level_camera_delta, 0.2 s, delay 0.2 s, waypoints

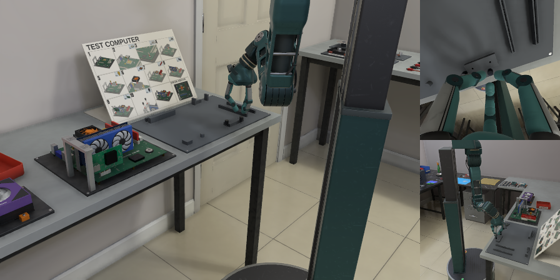R 122 520 1361, 1 100 0, 100 -1 -7, 18, tips 0 -17 153, 16 9 153, -15 8 152. Base. Camera 579, 1 43 90, 100 -2 0

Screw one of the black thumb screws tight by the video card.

R502516499501499501506t500497500i502501500m497502500 B500500500
